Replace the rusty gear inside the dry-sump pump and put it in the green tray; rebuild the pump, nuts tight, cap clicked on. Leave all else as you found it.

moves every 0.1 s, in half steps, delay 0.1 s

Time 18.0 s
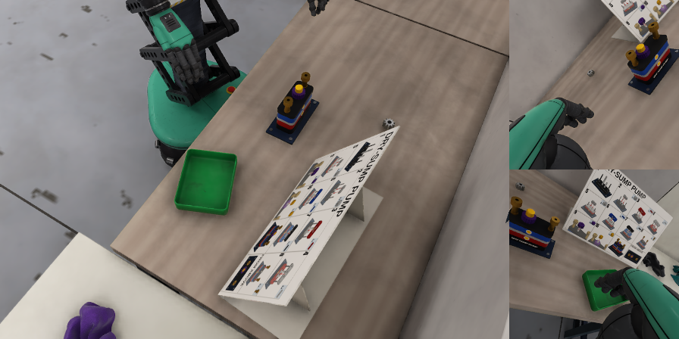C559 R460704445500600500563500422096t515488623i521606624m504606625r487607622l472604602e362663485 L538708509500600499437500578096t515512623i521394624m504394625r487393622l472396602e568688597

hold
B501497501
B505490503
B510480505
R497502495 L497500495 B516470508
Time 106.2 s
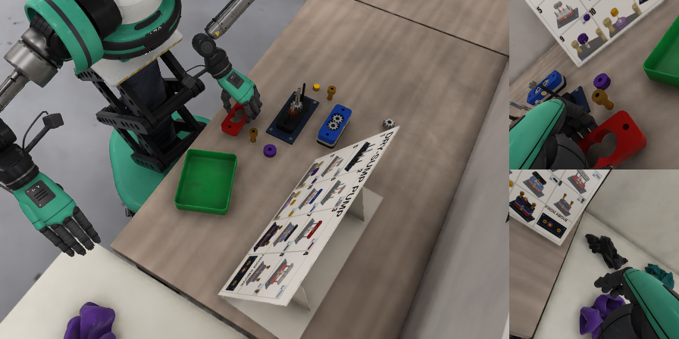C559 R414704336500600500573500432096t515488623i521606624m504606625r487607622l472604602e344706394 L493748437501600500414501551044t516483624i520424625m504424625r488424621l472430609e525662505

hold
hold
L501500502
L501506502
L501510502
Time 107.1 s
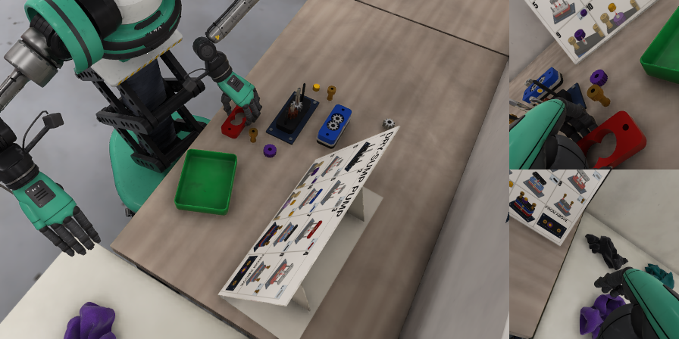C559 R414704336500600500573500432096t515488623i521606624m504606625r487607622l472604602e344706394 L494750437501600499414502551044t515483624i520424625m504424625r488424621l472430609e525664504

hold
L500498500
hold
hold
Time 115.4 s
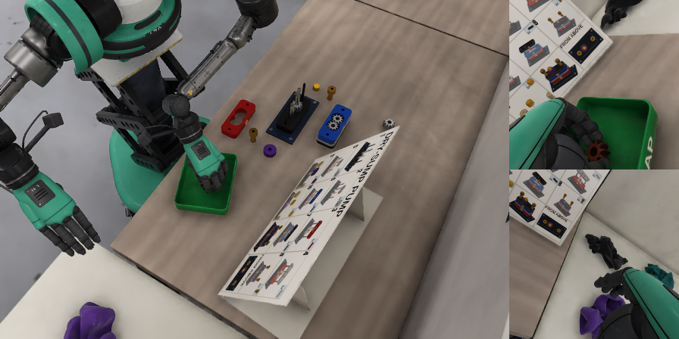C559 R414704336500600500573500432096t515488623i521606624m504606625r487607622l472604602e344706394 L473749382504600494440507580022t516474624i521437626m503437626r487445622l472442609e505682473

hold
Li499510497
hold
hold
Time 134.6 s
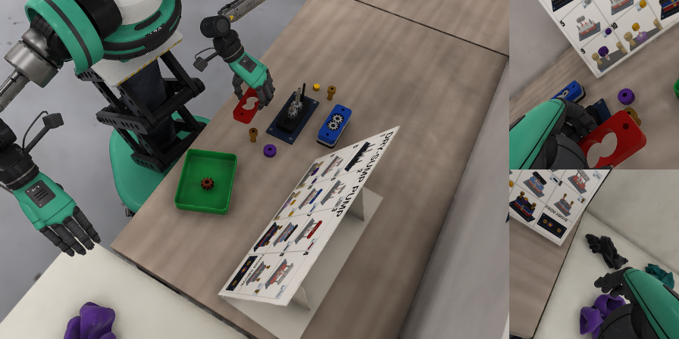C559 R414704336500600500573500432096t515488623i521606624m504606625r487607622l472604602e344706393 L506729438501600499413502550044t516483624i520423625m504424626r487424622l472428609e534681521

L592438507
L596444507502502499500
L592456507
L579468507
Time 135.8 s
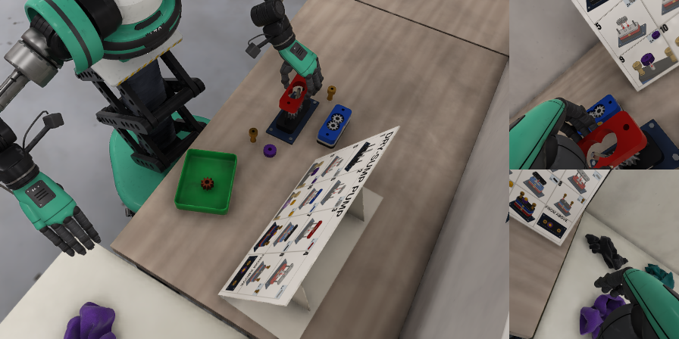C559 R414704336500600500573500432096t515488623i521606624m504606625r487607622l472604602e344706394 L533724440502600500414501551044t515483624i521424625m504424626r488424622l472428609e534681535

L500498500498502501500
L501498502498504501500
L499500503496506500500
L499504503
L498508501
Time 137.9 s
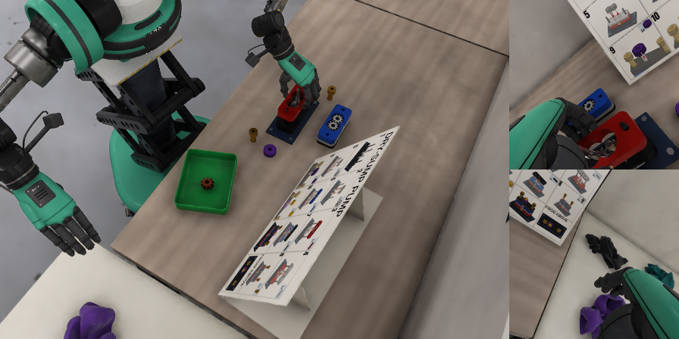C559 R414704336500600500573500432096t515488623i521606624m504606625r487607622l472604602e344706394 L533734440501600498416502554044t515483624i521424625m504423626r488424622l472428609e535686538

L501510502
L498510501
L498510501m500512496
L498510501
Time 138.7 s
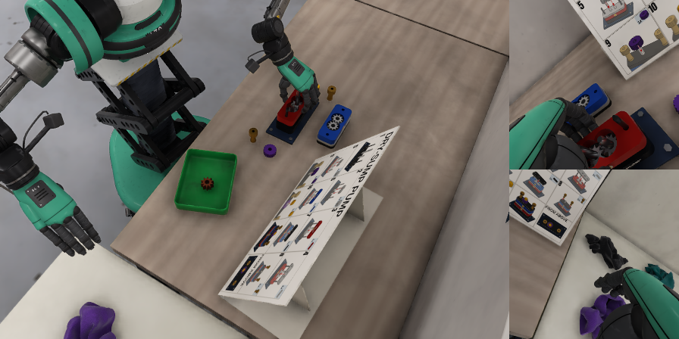C559 R414704336500600500573500432096t515488623i521606624m504606625r487607622l472604602e344706394 L533739440501600498416502554044t515483624i521424625m504424625r488424622l472428609e535688538

L498510501
L498510501
L498510501
L498510501e500498500
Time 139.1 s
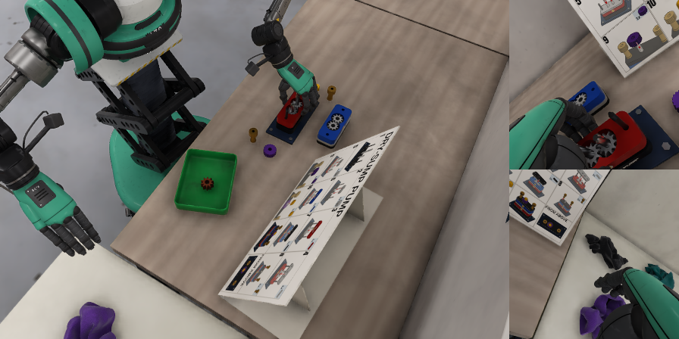C559 R414704336500600500573500432096t515488623i521606624m504606625r487607622l472604602e344706394 L533742440501600498416502554044t515483624i521424625m504424625r488424622l472428609e535689537

L498510501e500496500
hold
L498498501
hold
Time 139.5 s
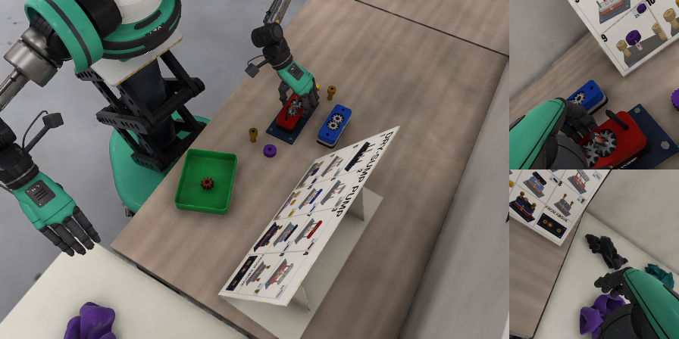C559 R414704336500600500573500432096t515488623i521606624m504606625r487607622l472604602e344706394 L533742440501600498416502554044t515482624i521423626m504423625r488424622l472428609e535688537

L500498500
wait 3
Lt500481496i500511498m500506498r500503500
Lt501500500i500501500m500501500r500501500
Lt500501500i500499500m500499500r500499500l500499500
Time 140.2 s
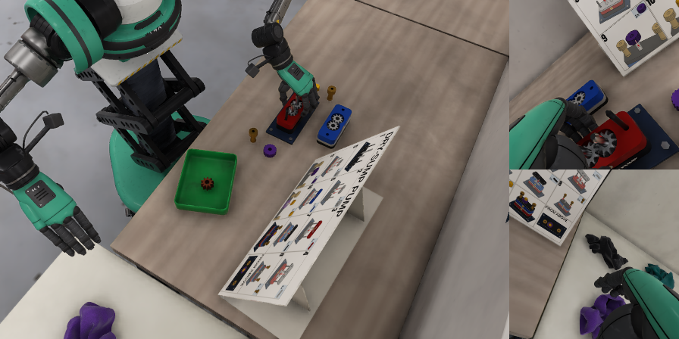C559 R414704336500600500573500432096t515488623i521606624m504606625r487607622l472604602e344706394 L533742440501600498416502554045t515483624i521423626m504423625r488423622l472428609e535688537

L499496503t500501500i500498500m500498500r500498500l500498500
L500484500t499501500i500498500m500498500r500497500l500497500
L500468500t499502500i500498500m500497500r500497500l500496500
L500448500t500508500i500493500m500492500r500492500l500487500
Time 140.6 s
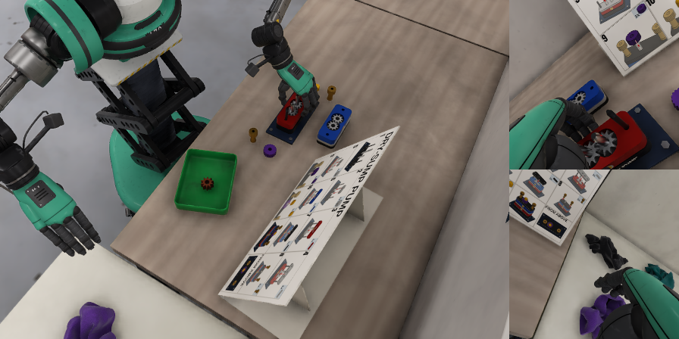C559 R414704336500600500573500432096t515488623i521606624m504606625r487607622l472604602e344706394 L533740440501600498416502554050t515486624i521421626m504421625r488421622l472426609e535687537

L501434502t500512500i500488500m500487500r500488500l501486500
L500426500t500515500i500484500m500484500r500484500l501484498
L500430500t500516500i500486500m500483500r500483499l501487496
L500442500t500516499i500486499m500485500r500484499l500489495
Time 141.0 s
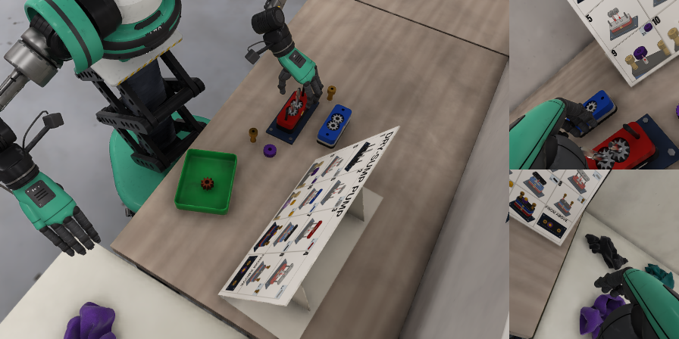C559 R414704336500600500573500432096t515488623i521606624m504606625r487607622l472604602e344706394 L533727440501600498416502554078t515499625i521406626m504406626r488406622l473409609e534683538

L502460499i500490498l500492496
L500480500r500495500l499493496
L500492500
Ll499494497
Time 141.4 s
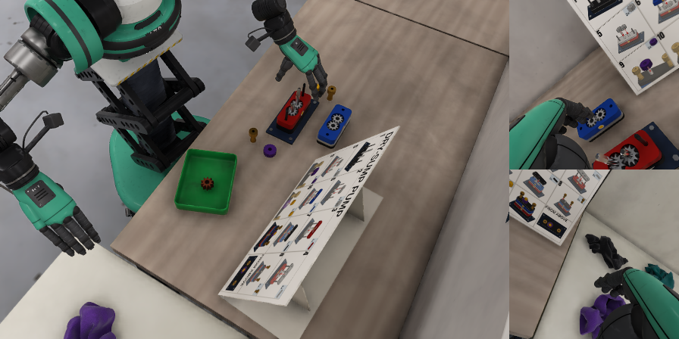C559 R414704336500600500573500432096t515488623i521606624m504606625r487607622l472604602e344706394 L533721440501600498416502554096t515511623i521394624m503394626r487393621l473402605e534682537

Ll499494497
hold
hold
hold
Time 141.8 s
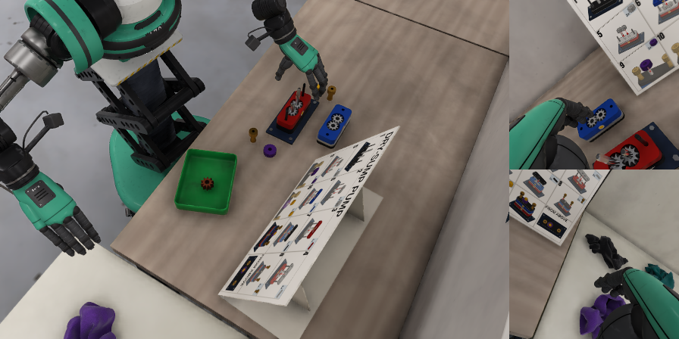C559 R414704336500600500573500432096t515488623i521606624m504606625r487607622l472604602e344706394 L533720440501600498416502554096t515512623i521394624m503394626r487393622l472395602e534682537

Li501500500m501500499r500506501l500501501
Li502500500m502500499r500533498l501518507
Li503500500m502500500r502562474l505549501
Lm502500500r502556453l507563475
Lr503533451l506546453
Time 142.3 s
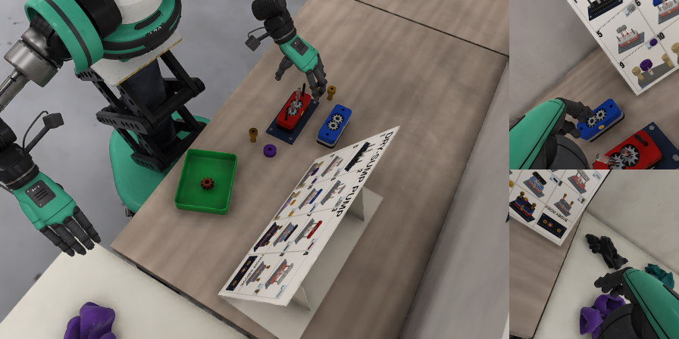C559 R414704336500600500573500432096t515488623i521606624m504606625r487607622l472604602e344706394 L533720440501600498416502554096t515512623i523394624m505394625r487443610l474429609e534682537

Lm501500500r502508471l503519460
Lr500501491l501501480
Lr500500498l500498494
Lr500500498
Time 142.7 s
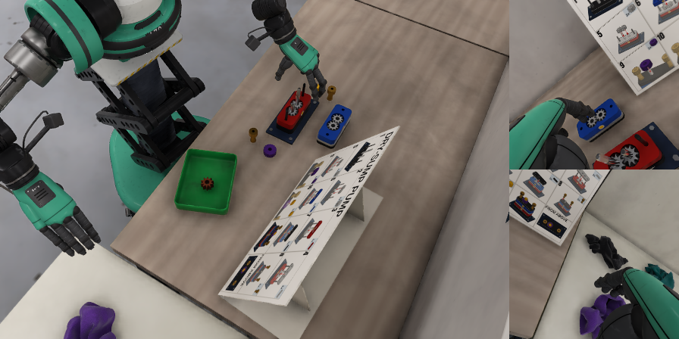C559 R414704336500600500573500432096t515488623i521606624m504606625r487607622l472604602e344706394 L533720440501600498416502554096t515512623i524394624m506394625r490460571l479462563e534682537

Ll500499497
L505496497t500490501i500509501m500505500r500500496
L523488492500498500500i500510501m500511500
L545482483t500490501m500511500
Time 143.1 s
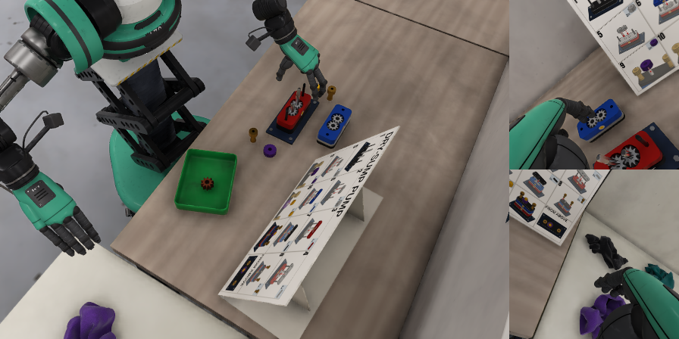C559 R414704336500600500573500432096t515488623i521606624m504606625r487607622l472604602e344706394 L534720439501600498416502554090t515505624i524402625m506399625r490460567l479460560e534682537

L573486472i500505500m500506500
L594502464500498500500m500503500e501498475
L599530462e502506471
L588556467501498497500
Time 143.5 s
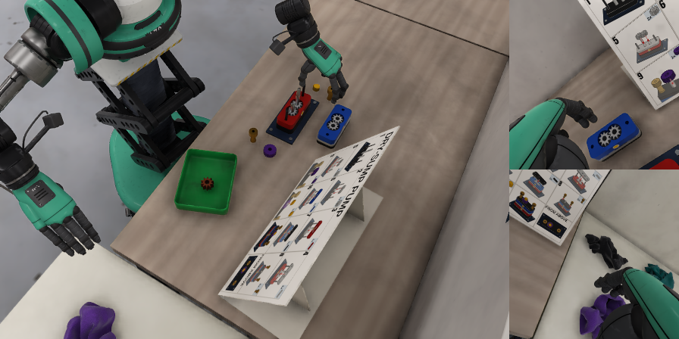C559 R414704336500600500573500432096t515488623i521606624m504606625r487607622l472604602e344707393 L551720433501600499415501553080t515501624i524406625m506405625r490460566l479461560e535682532

L564582476501498497500
L540590486
L519578493
L508552498497498499500
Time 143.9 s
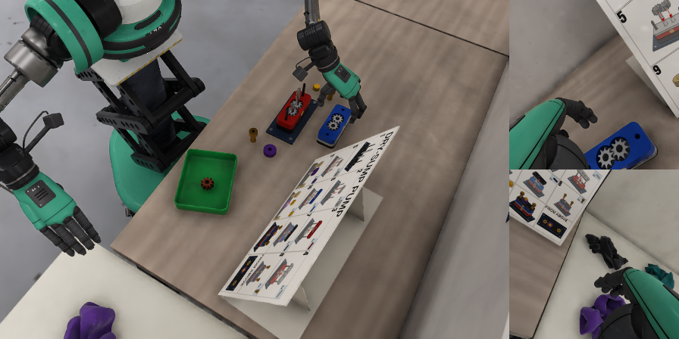C559 R414704336500600500573500432096t515488623i521606624m504606625r487607622l472604602e344706394 L561736429501600499415501552079t515500624i524406625m506406625r490460566l479461560e535688528

L500526500
hold
L498500501
hold
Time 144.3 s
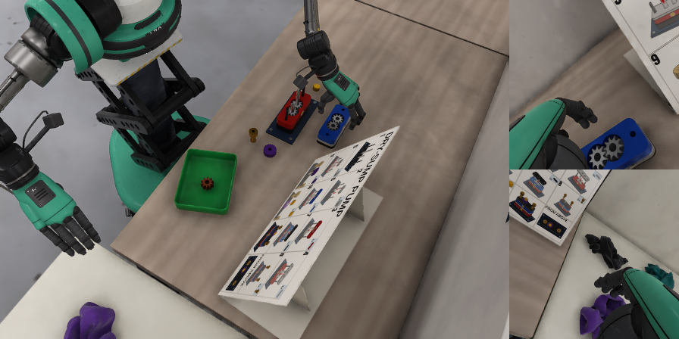C559 R414704336500600500573500432096t515488623i521606624m504606625r487607622l472604602e344706394 L561739429502600498414502552079t515500624i524406625m506406625r490460566l479461560e535689529

Lt500497500i500503500m500502500
L498516501502500499500t500494500i500507500m500505500
L497536504t500494500m500505500e500506500
L497544504t500494500i500507500m500505500
L499536503t500495500m500505500
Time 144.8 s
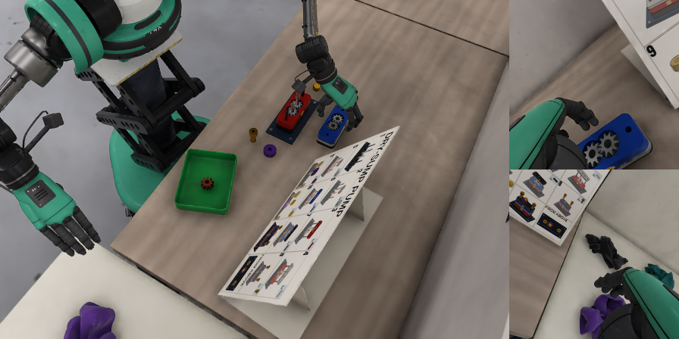C559 R414704336500600500573500432096t515488623i521606624m504606625r487607622l472604602e344706394 L560745429502600499414502552067t515494624i524413625m506411625r490460566l479461560e535691529

L500524500m500505500
L500516500t500494500i500503500m500503500r500499499
L500506500t500499500i500500501m500501500r500499500
Lm500501500
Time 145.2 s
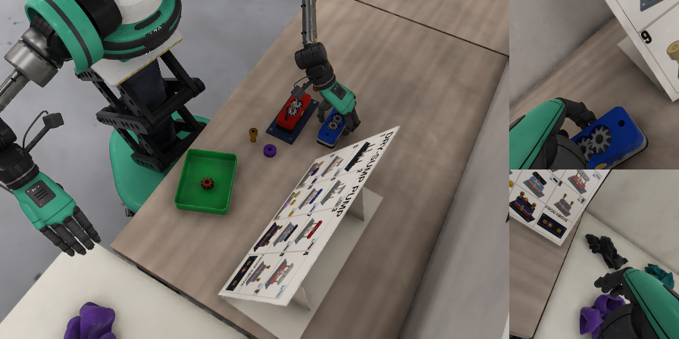C559 R414704336500600500573500432096t515488623i521606624m504606625r487607622l472604602e344706394 L561748429502600499414502552058t515489624i524417625m506415625r490460566l479461560e535692528

Li500499500
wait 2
Lt500495500i500504500m500504500
L500500500500502500500t500494500i500505500m500505500
L500500500500500500500i500505500m500505500
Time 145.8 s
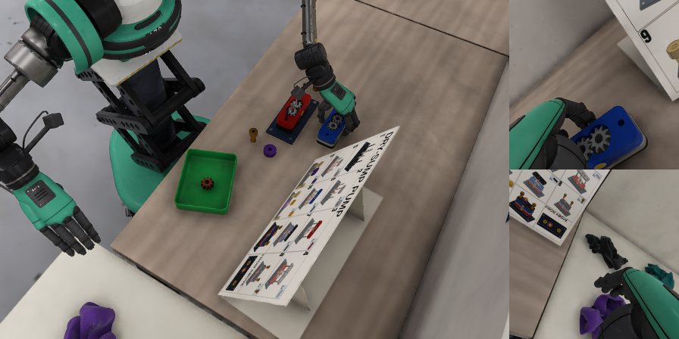C559 R414704336500600500573500432096t515488623i521606624m504606625r487607622l472604602e344706394 L561748429502600499415502552054t515487624i524419625m506419625r490459566l479460560e535692528

Lt500496500i500501500m500499500
Lt500494500i500503500m500502500
Lt501482497i499509499m500508498r500500497l500500498
Lt502471494i499515498m500515497
Lt503469492i499516497m499515496r500500497l501500497
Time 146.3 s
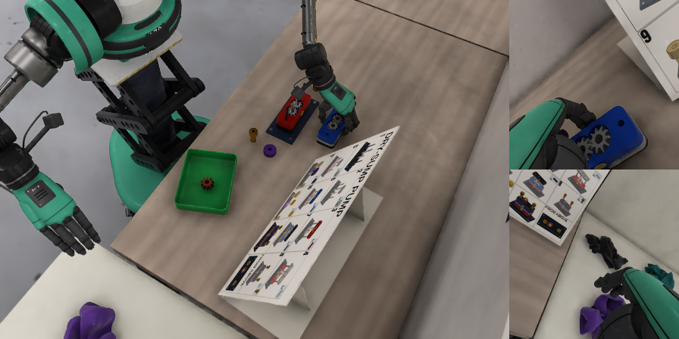C559 R414704336500600500573500432096t515488623i521606624m504606625r487607622l472604602e344706394 L560749429502600499414502551049t515484624i524420625m506420625r490459565l478460559e535692528

L500498500t503469492i499518497m499516496r500500497
Lm499516496r500500497l501499498
Lt503469492i498517497l501500498
L500488500r500500497l500500498
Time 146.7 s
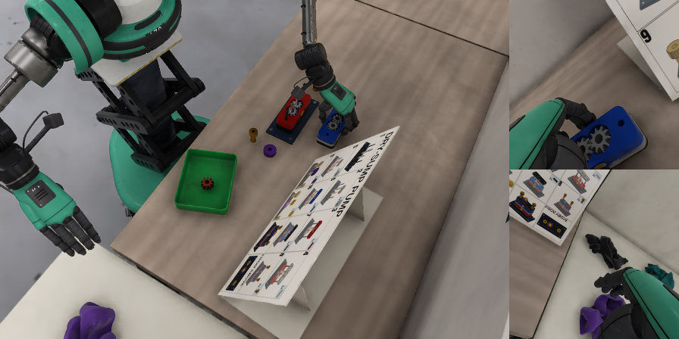C559 R414704336500600500573500432096t515488623i521606624m504606625r487607622l472604602e344706394 L561749429502600499414502552048t515484624i524421625m506421625r490460561l479460555e535692528

L500470500
L496442502r500499497l500500498
L490414502
L477398508r500499498l500499498e500460509
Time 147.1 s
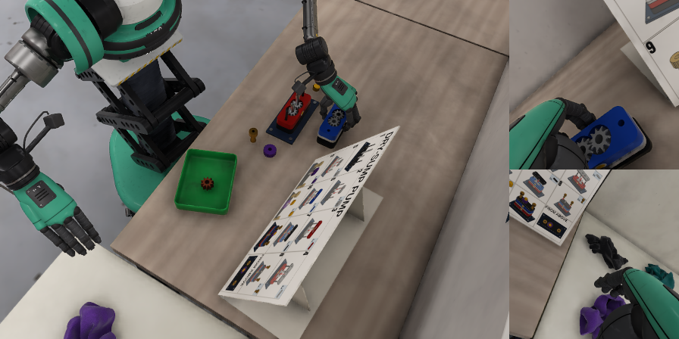C559 R414704336500600500573500432096t515488623i521606624m504606625r487607622l472604602e344706393 L560739430502600499414502551048t515484624i523421625m506421625r490459558l479460553e535689529

L460394514e499456512
L440406522e498460514
L422426528r499499499l500499499e498472519
L412450535e498480519
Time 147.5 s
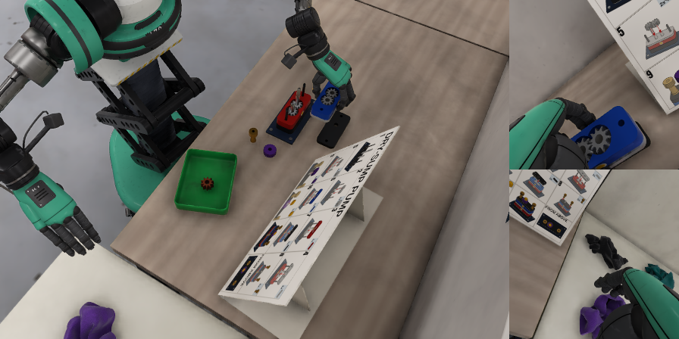C559 R414704336500600500573500432096t515488623i521606624m504606625r487607622l472604602e344706394 L549721433502600499414502551048t515484624i523421625m506421625r490459557l478459552e535682533

L408476535e498490514
L422502531503498501500e500498509
L446518521e500504504
L471522514e501506506
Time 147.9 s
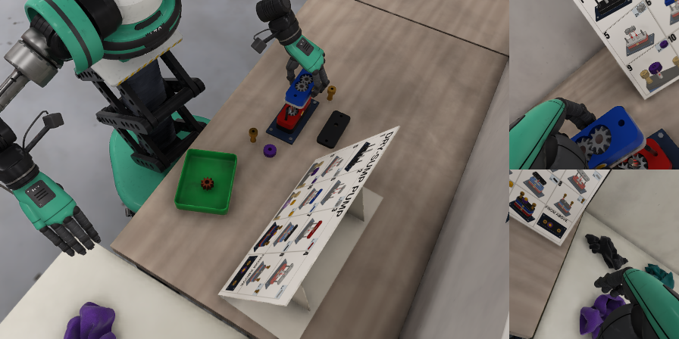C559 R414704336500600500573500432096t515488623i521606624m504606625r487607622l472604602e344706393 L534720439502600500414502551048t515484624i523421625m506421625r490458556l478458551e534681535

Le500500504
hold
hold
hold
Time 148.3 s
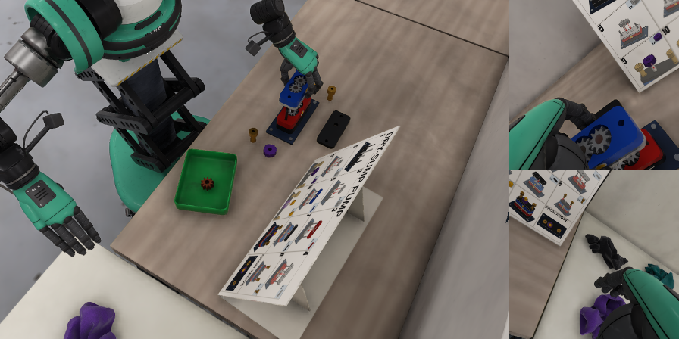C559 R414704336500600500573500432096t515488623i521606624m504606625r487607622l472604602e344706394 L533722440502600500414502551048t515484624i523421625m506421625r490458556l478458551e534681536

L497496499498502501500t501468491r500499499
L497496499496504502500
L498500501
L500504500
L498508501
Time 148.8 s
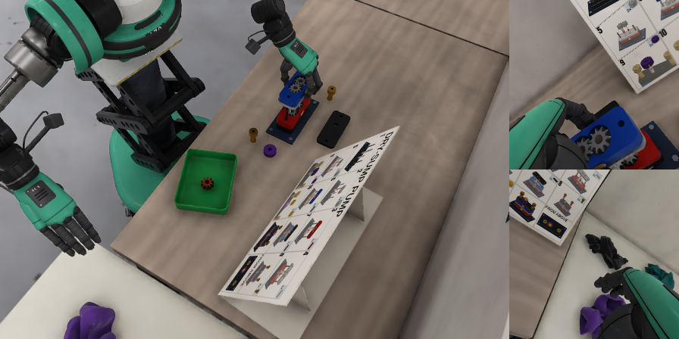C559 R414704336500600500573500432096t515488623i521606624m504606625r487607622l472604602e344706394 L533723440501600498415502552048t514484624i523421625m506421625r490457556l478458551e534682537

L498508501
L498510501
L498510501
L498510501
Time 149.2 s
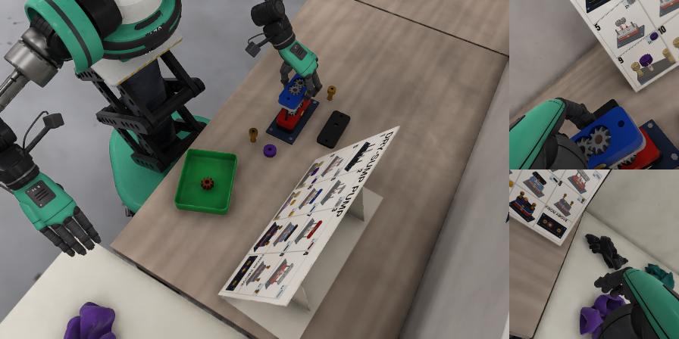C559 R414704336500600500573500432096t515488623i521606624m504606625r487607622l472604602e344706394 L533725440501600498415502552048t514484624i523421625m506421625r490457556l478458551e535683537

L500508500
L500508500
L498508501
L498508501
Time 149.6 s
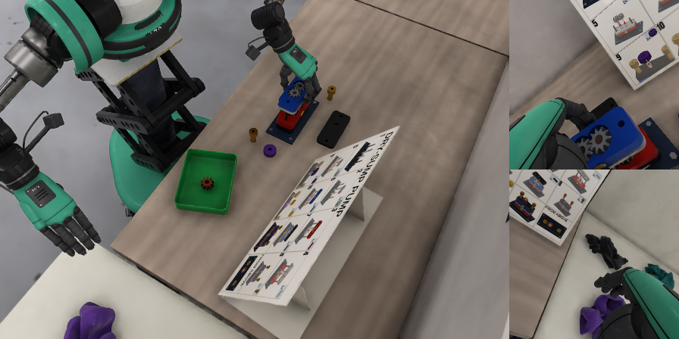C559 R414704336500600500573500432096t515488623i521606624m504606625r487607622l472604602e344706394 L533728440501600498415502552048t514484624i523421625m506421625r490457556l478458551e535684537

L500510500
L500510500
L500508500
L498508501
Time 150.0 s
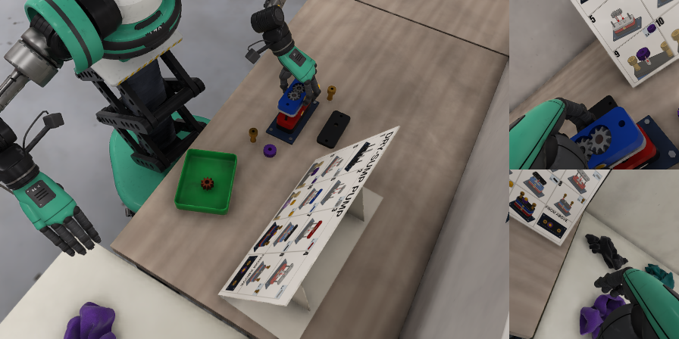C559 R414704336500600500573500432096t515488623i521606624m504606625r487607622l472604602e344706394 L532730440501600499415502552048t514484624i523421625m506421625r490457556l478458551e535685537

L498508501t503468491
L500510500
L500508500
L500508500
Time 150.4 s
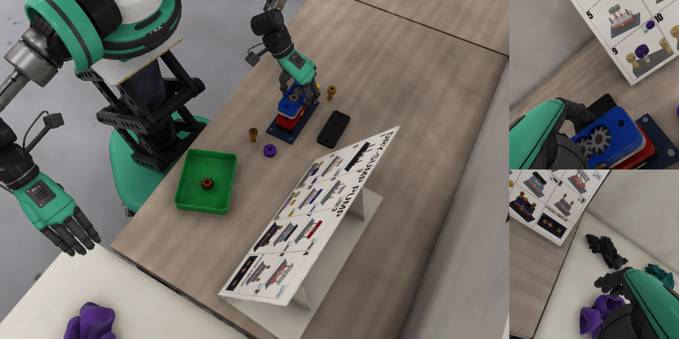C559 R414704336500600500573500432096t515488623i521606624m504606625r487607622l472604602e344706394 L532733440501600499415502552048t514484624i523421625m506421625r490457556l478458551e535686537

L498508501
L498510501
L500510500
L500508500
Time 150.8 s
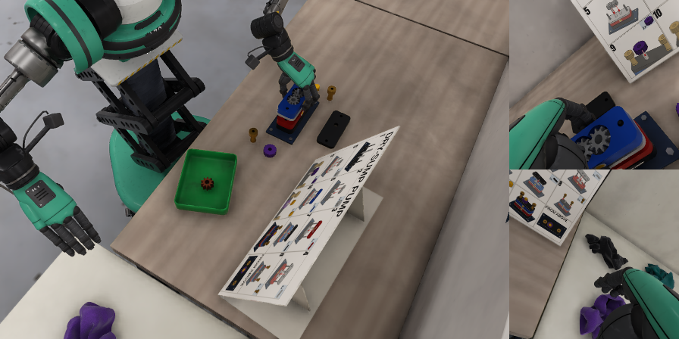C559 R414704336500600500573500432096t515488623i521606624m504606625r487607622l472604602e344706394 L532735440501600499415502552048t514484624i523421625m506421625r490457556l478458551e535687537

L498508501
L498508501
L498510501
L500510500
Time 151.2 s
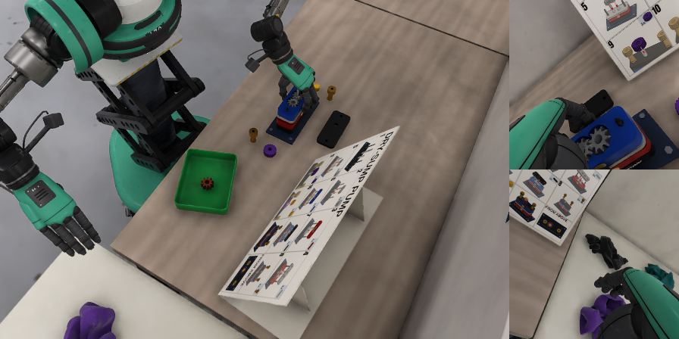C559 R414704336500600500573500432096t515488623i521606624m504606625r487607622l472604602e344706394 L532738440501600498415502552048t514484624i523421625m506421625r490457556l478458551e535688537

L498508501
L498508501
L498504501
L500496500
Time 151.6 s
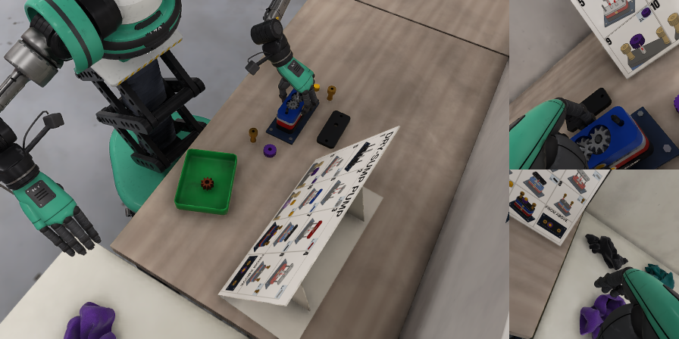C559 R414704336500600500573500432096t515488623i521606624m504606625r487607622l472604602e344706394 L532739440501600498415502552048t514484624i523421625m506421625r490457556l478458551e535689537

hold
hold
hold
hold
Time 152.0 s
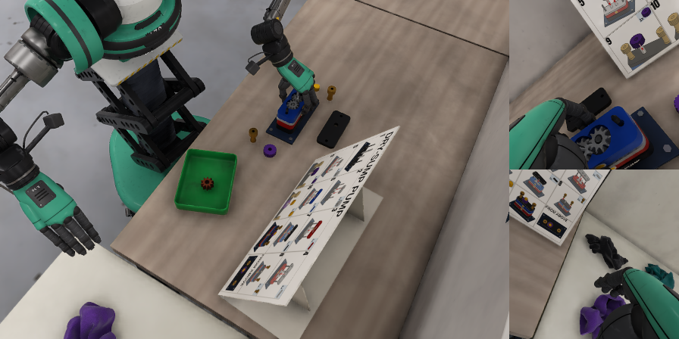C559 R414704336500600500573500432096t515488623i521606624m504606625r487607622l472604602e344706394 L533739440501600498415502552048t514484624i523421625m506421625r490457556l478458551e535689537

hold
Lt502471493i499515498m500514497
L500500500500502500500t501487498i500507499m500506499
Lt500501500i500499500m500499500
L498496501500500500500
L498480501t500501500i500498500m500498500
L500462500t500501500i500498500m500498500
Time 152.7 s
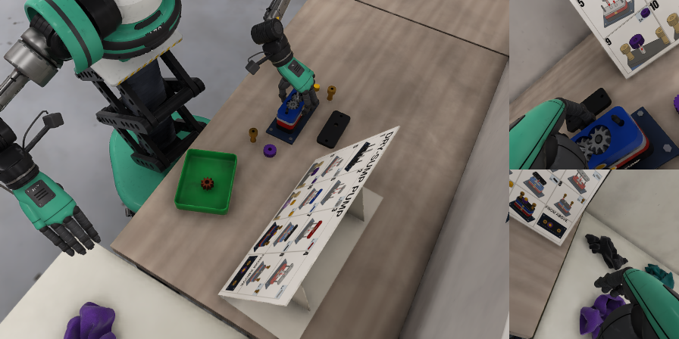C559 R414704336500600500573500432096t515488623i521606624m504606625r487607622l472604602e344706394 L532739440501600498415502552052t515486624i523419625m506419625r490457556l478458551e535688537

L500442500t500503500i500496500m500497500
L502432499t500510500i500491500m500491500r500502504l501502502
L515426495t500514500i500487500m500486500r500501504l500501503
L532426487i500490500m500489500r500502507l501502506
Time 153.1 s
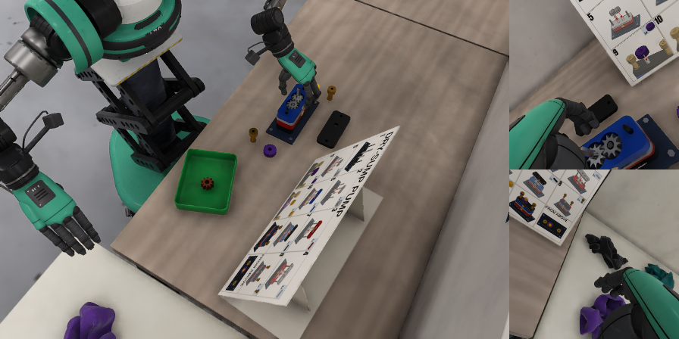C559 R414704336500600500573500432096t515488623i521606624m504606625r487607622l472604602e344706394 L533727440501600498415502553064t515492624i523413625m506413625r490458557l478459552e535684537

L552446480i500496500m500496500e499476489
L567472473r500500504l500500503
L580510469r500500502l500500502
L584542467r500500502l500500502
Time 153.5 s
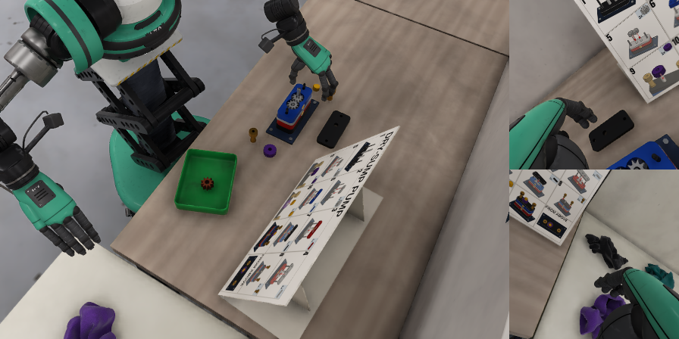C559 R414704336500600500573500432096t515488623i521606624m504606625r487607622l472604602e344706394 L544718435501600499415501553080t515501624i523406625m506406625r490459563l478460557e535682533

L576570473r500500502
L562586477r500500502
L543594484e500530482
L528594489e499528485
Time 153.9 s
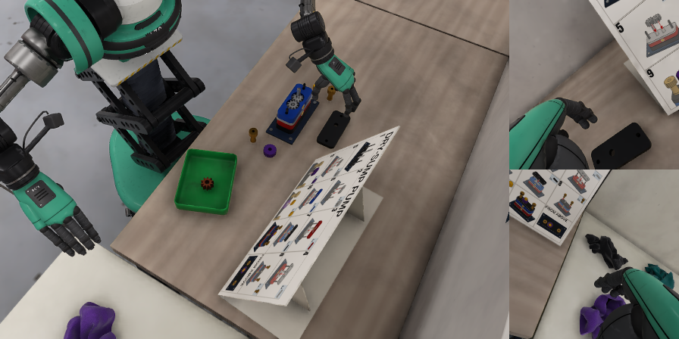C559 R414704336500600500573500432096t515488623i521606624m504606625r487607622l472604602e344706394 L558732430500600499415501553080t515501624i523406625m506406625r490459566l478461559e535688529

L513576494
L504556498500500500500
L501528502
hold
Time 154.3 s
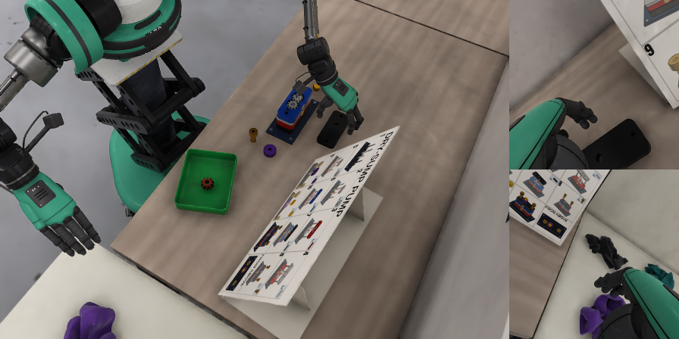C559 R414704336500600500573500432096t515488623i521606624m504606625r487607622l472604602e344706394 L561746428501600499415501553080t515501624i523406625m506406625r490459566l478461559e535692528

hold
hold
L500508500500496500500t500495500i500505500m500505500
L498516501502494499500i500510500
